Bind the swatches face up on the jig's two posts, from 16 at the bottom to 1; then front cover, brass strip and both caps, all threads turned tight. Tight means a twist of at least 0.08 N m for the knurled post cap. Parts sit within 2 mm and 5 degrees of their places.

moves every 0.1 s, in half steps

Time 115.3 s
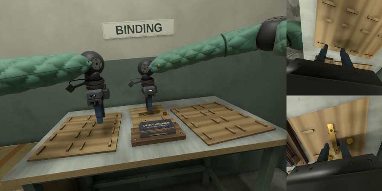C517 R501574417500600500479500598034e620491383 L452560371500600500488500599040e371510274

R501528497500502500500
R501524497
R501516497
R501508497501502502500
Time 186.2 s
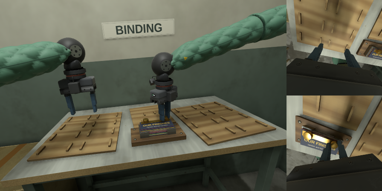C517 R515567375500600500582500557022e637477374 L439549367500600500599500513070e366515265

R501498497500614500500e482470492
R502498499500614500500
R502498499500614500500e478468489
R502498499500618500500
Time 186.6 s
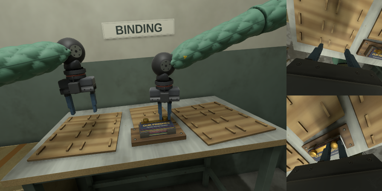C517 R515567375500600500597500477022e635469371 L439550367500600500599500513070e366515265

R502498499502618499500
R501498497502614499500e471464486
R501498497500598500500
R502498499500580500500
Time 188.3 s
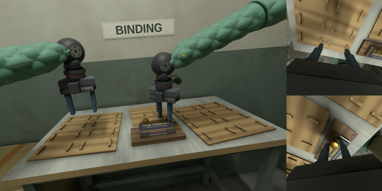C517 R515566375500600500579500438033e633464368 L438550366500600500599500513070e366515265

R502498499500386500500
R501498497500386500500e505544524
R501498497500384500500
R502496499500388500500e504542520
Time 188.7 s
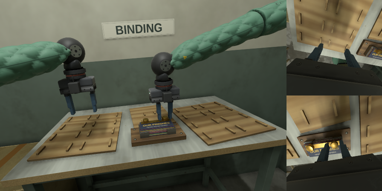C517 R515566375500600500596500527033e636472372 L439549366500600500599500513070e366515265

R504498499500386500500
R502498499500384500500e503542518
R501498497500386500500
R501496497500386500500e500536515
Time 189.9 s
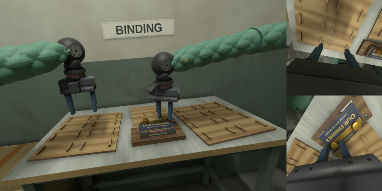C517 R515566375500600500405500532033e640491379 L439549367500600500599500513070e366514265

R501500497500384500500
R502496499500386500500e495526509
R502496499500384500500
R502496499500394500500e495524509
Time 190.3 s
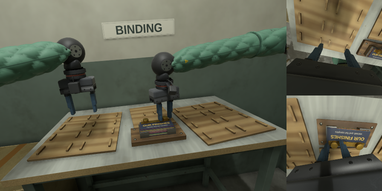C517 R515566375500600500413500451033e641496380 L439549367500600500599500513070e366515265

R501498497500410500500
R501498497500434500483
R501498497500466500500
R502498499
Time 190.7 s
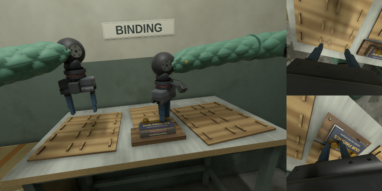C517 R515566375500600500439500421023e641499381 L439550367500600500599500513070e366515265

hold
hold
hold
R502498499500514500500
R502498499500544500500e494492500
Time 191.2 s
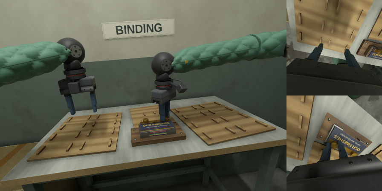C517 R515566375500600500433500426023e641499381 L439549367500600500599500513070e366515265

R502498499502574499500
R502498499502596499500
R502498499500610500500e491486499
R502498499500612500500
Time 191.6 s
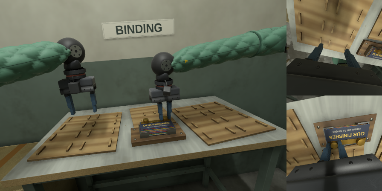C517 R515566375500600500401500489023e641495380 L439549367500600500599500513070e366515265

R502498499500614500500e490482497
R501498497500616500500
R501498497500614500500e488480496
R501498497501614502500
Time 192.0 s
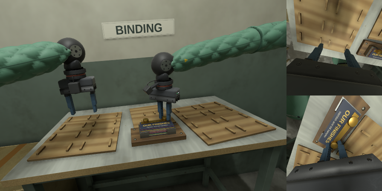C517 R515566375500600499419501559023e640490378 L439550367500600500599500513070e366515265

R501498497502616499500e490480497
R502498499500614500500e488478496
R502498499500614500500
R502498499500612500500e488480496
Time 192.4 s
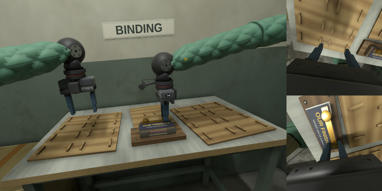C517 R515566375500600499501501600023e639485377 L439549366500600500599500513070e366515265

R502498499500616500500
R502498499502614499500e483476494
R502498499502614499500
R501498497500616500500e484472491
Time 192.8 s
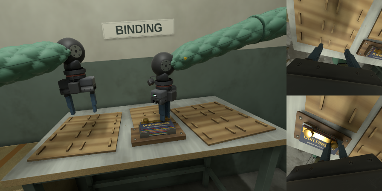C517 R515566375500600500575500566023e638479374 L439550366500600500599500513070e366515265

R502498499500614500500
R502498499502616499500e479470491
R502498499502616499500
R501498497500614500500e478466489
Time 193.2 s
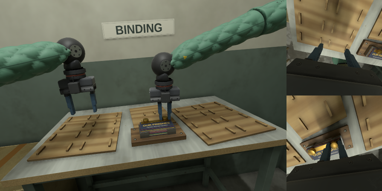C517 R515567375500600500599500488023e636471371 L439549366500600500599500513070e366515265

R501500497500616500500
R502500499500616500500
R502498499500606500500e474468489
R502498499500592500500
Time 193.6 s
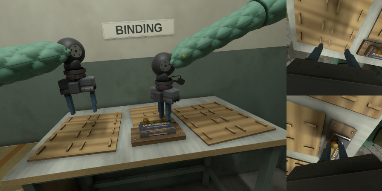C517 R515567375500600500560500420023e632462367 L439549367500600500599500513070e366515265

R502498499502566499500
R501498497502532499500
hold
hold
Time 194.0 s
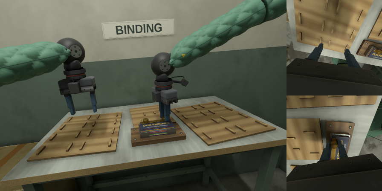C517 R515567375501600500541500409023e630458366 L438550367500600500599500513070e366515265

R502498499501500502510
hold
hold
hold
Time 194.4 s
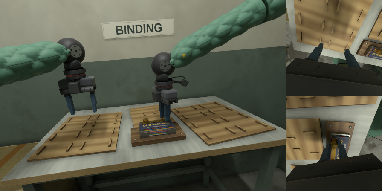C517 R515567375500600500540500409026e631459366 L438549366500600500599500513070e366515265

hold
hold
R502498499500496500500
R502498499500472500500
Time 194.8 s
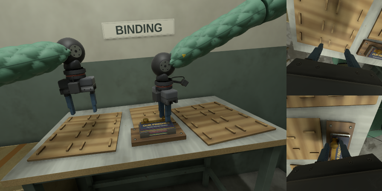C517 R515567375500600500543500410033e631459366 L438549366500600500599500513070e366515265

R501498497500440500500
R504498499500412500500e507542523
R502498499500396500500
R502496499500390500500
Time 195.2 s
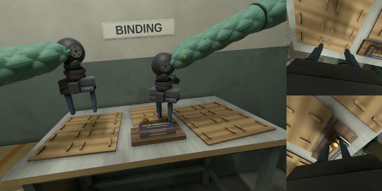C517 R515567375500600500590500456033e634466369 L438549367500600500599500513070e366515265

R501498497500388500500e507546523
R502498499500388500500
R502496499500386500500e504542520
R504498499500388500500
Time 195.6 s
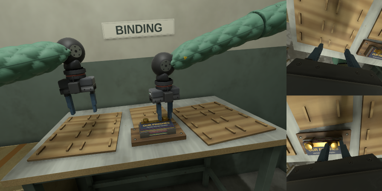C517 R515566375500600500593500536033e637474373 L439549367500600500599500513070e366515265

R503498497500386500500e500538517
R501498497500384500500
R500496500500386500500
R502498499500386500500e498538516
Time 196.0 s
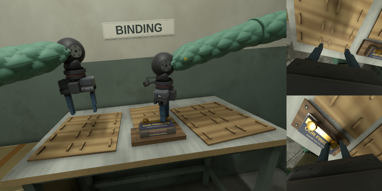C517 R515566375500600500535500594033e638481375 L439549367500600500599500513070e366515265

R502498499500388500500
R501498497500386500500e497532514
R501498497500388500500
R501498497500386500500e496532512
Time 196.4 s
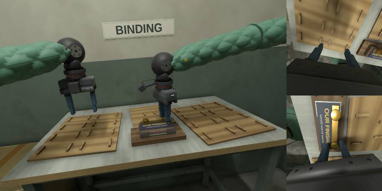C517 R515566375500600500454500589033e639487377 L439549367500600500599500513070e366515265

R502498499500386500500
R502496499500386500500e500530511
R502498499500388500500
R501498497500388500500e496528510
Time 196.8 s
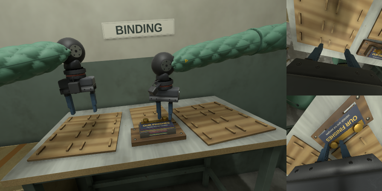C517 R515567375500600500403500526033e640492379 L439549367500600500599500513070e366515265

R501498497500388500500
R502496499500386500500e495526509
R502500499499386498500
R502498499500388500500e490524508
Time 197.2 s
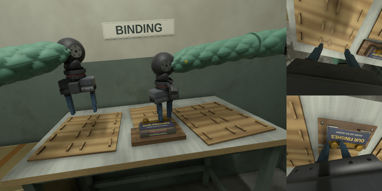C517 R515567375501600500416500445033e641497380 L439549367500600500599500513070e366515265

R501498497500400500500
R501496497500414500481
R502498499500446500500
R502498499
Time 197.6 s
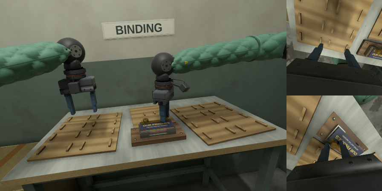C517 R515567375500600500455500411023e641501381 L439549367500600500599500513070e366515265

hold
hold
R501496497500524500500e492494501
R501496497500554500500
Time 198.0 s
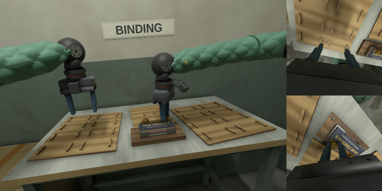C517 R515567375500600500444500417023e641500381 L439549367500600500599500513070e366515265

R502496499502582499500
R502496499500602500500e493488499
R502496499500610500500
R502496499500610500500e490482497
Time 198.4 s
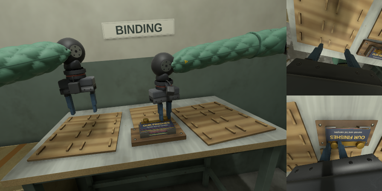C517 R515567375501600500403500476023e641496380 L439550367500600500599500513070e366515265

R501498497501612502500
R501496497502614499500e491484499
R501496497500612500500e488482498
R502496499500612500500
